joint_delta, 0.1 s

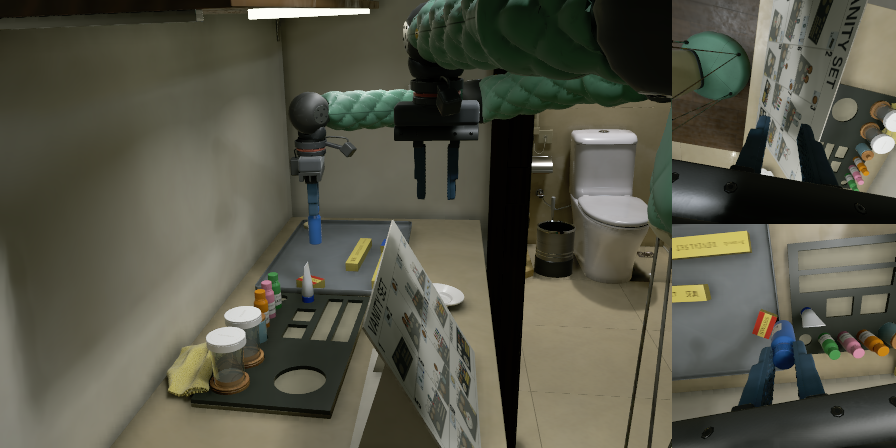R joints 58 64 -59 105 77 -94 42, 740 -446 216, 0 0 -100, 10 100 0, 20. L joints 103 39 -96 128 100 -86 -16, 568 55 382, 0 0 -100, 97 -24 -1, 30. Torso joints 854. Base. Camera 740 921 620, -3 -95 -31, -100 5 -4

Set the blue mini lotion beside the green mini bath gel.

R498491506491496495587492 B500500500
